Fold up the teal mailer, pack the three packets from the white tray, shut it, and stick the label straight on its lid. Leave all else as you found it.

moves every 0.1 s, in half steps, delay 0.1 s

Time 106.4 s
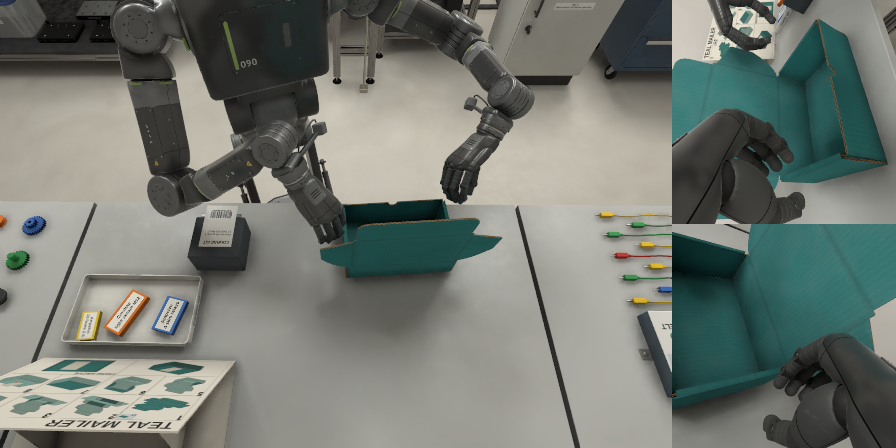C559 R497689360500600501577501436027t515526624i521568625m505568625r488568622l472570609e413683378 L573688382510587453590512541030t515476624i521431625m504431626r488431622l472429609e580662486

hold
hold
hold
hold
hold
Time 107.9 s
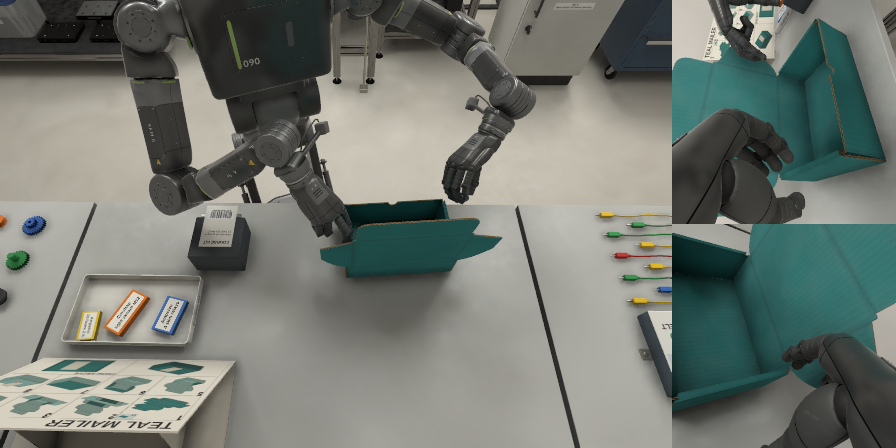C559 R497689361499600500576501436096t515488623i524605624m506606625r490540569l478539563e413683378 L573689382510587452590512541030t515476624i521431625m504431626r488431622l472429609e580662486

R486500497500492500500t500503501i500494501m500496500r500500498
R451504491500472500500t500509501i500488501m500490500r500501497
R412508480500450498500t500514501i500488500m500488500
R383508462500440498500t500513500i500489500m500488500
R368510449500442498500t500511500i500495500m500488500
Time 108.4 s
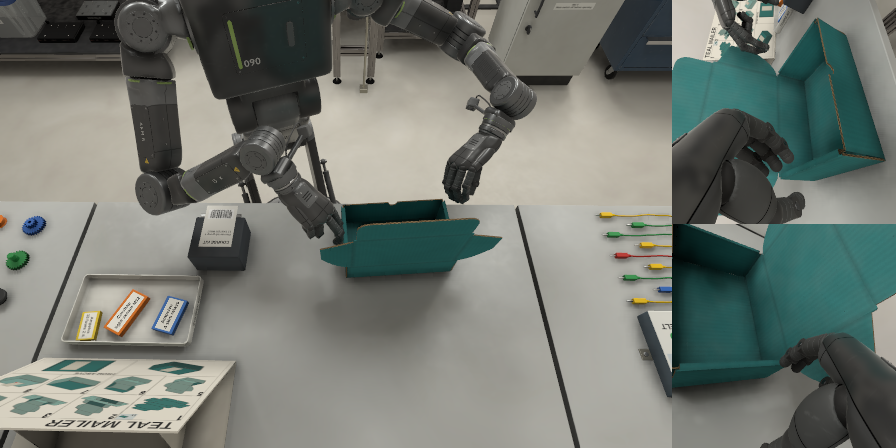C559 R487690358499600500589500454079t515499624i524592625m506595625r490540566l478539560e394680377 L574689382510587452590512541030t515476624i521431625m504431626r488431622l472429609e580662486

R366508439500454500500t500506500i500494500m500495500
R369508433502468500500t500505500i500495500m500495500
R373508430502482500500t500508500i500497500l501501499
R375510430t500501500m500499500
R373510430500502500500t500499500i500499500m500499500e422462531
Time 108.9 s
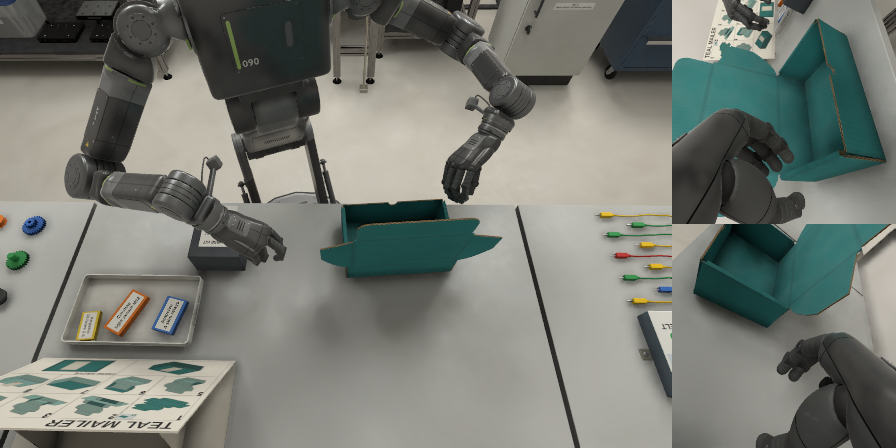C559 R455692342500600500599500483059t515511624i524585625m506585625r490540566l479539560e365668380 L573689382510587452590512541030t515476624i521431625m504431626r488431622l472429609e580662486

R371512429500506500500t500498500e432466533
R373518430500508500500
R375526430500510500500
R381538432500510502500
R391546437500508502500
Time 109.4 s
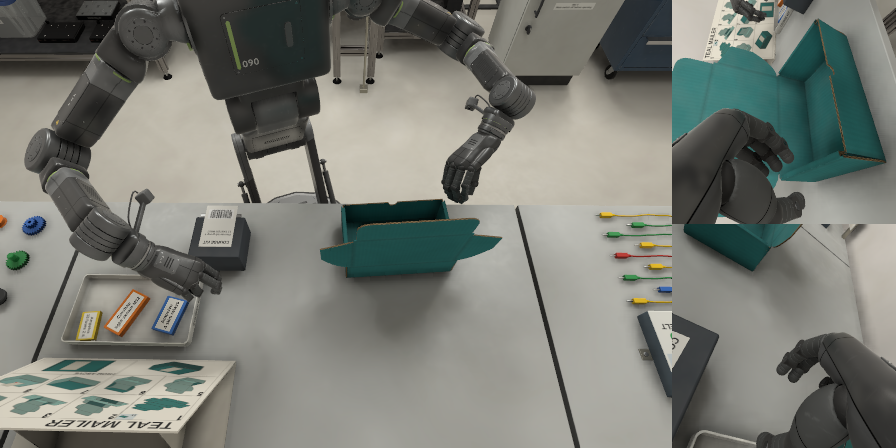C559 R423697325501600500597500477060t515509624i524584625m506585625r490541566l479539559e351661387 L573688382510587452590512541030t515476624i521431625m504431626r488431622l472429609e580662486

R410546448500506502500
R435538462
R469522480498502500500
hold
R500500502
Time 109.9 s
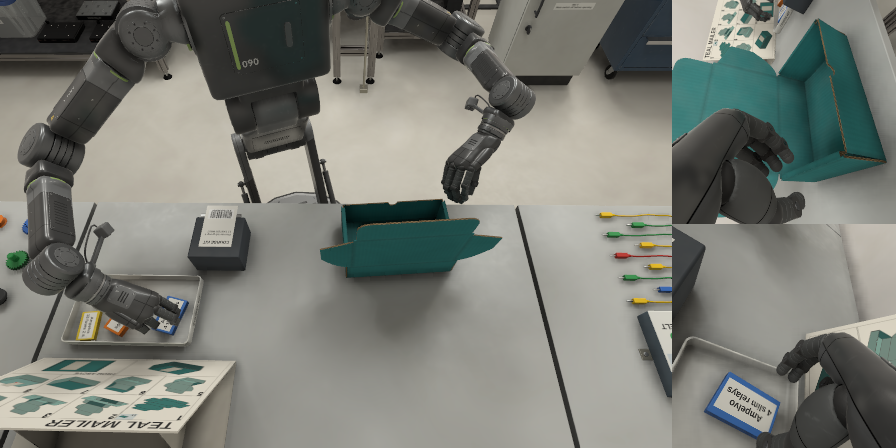C559 R407706315500600500596500474060t515509624i524584625m506585625r490541566l479539559e351661388 L573688382510587452590512541030t515476624i521431625m504431626r488431622l472429609e580662486

R500498502
hold
hold
hold
R498496500
hold
